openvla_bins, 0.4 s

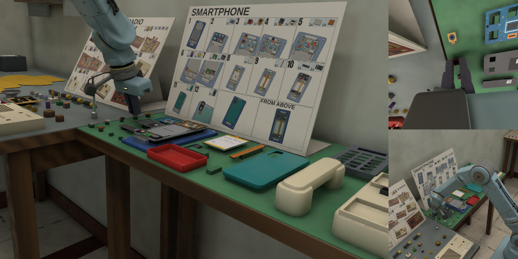R -159 -54 859, 15 88 46, 72 23 -66, 11. Camera 222, 4 -96 -28

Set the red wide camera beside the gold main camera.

128 131 129 128 128 128 25
